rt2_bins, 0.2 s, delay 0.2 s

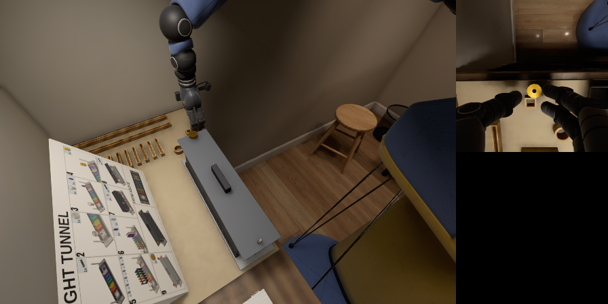R 600 -551 68, 0 -1 -100, -31 95 -1, 31, tips 0 -27 176, 15 26 178, -15 26 178. Base. Camera 549 94 663, -9 -62 -78, -99 13 1

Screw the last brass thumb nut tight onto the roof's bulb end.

0 128 128 128 128 128 128 203 128 128 128 128 128 128 128 128 128 128 128 128
